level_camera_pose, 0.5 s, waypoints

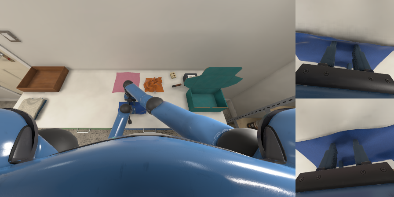R -147 827 366, 0 96 -26, 100 0 -1, 40. L -146 828 292, 0 97 26, -100 0 1, 41. Base. Head 0 63. Camera 846, 0 89 46, 100 0 0
R463707342500596474600500499040 L463707323500597526400500501041 B500500500 E500500

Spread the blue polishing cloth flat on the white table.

R463708342500597474600500499040 L463708323500597526400500501041
